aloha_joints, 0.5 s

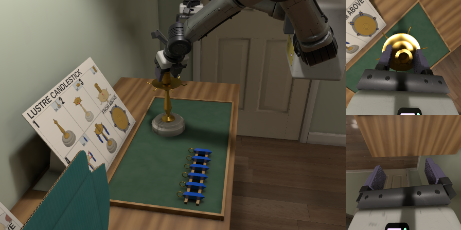R joints 100 17 -79 94 -80 101 -20, 494 -3 287, 2 3 -100, 99 15 3, 94. L joints -27 143 2 108 -5 28 -66, 526 332 231, 35 -43 -83, -77 -64 0, 50. Torso joints 383. Base. Camera 286 1350 676, 18 -84 -50, -98 -20 -3
[-0.471, 2.491, 0.043, 1.889, -0.095, 0.491, -1.157, 0.53, 1.750, 0.294, -1.384, 1.639, -1.396, 1.756, -0.344, 1.00, 0.383, 0.000, 0.000, 0.000]

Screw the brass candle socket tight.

[-0.559, 2.567, 0.205, 1.788, -0.622, 0.802, -0.589, 0.53, 1.748, 0.295, -1.385, 1.641, -1.398, 1.755, -0.344, 1.00, 0.384, 0.000, 0.000, 0.000]
